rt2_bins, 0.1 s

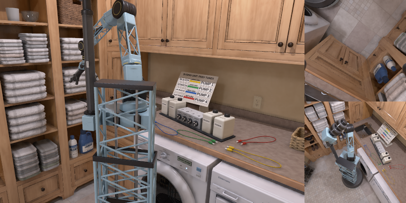R 438 465 1324, 0 0 -100, 0 100 0, 152, tips 0 -93 176, 30 124 157, 0 90 178, -30 124 157. Base. Camera -1172 -322 1669, 95 16 -27, 18 -98 2

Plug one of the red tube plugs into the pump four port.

0 128 123 135 129 129 118 0 128 130 128 128 128 128 128 126 128 128 128 128 128 128 128
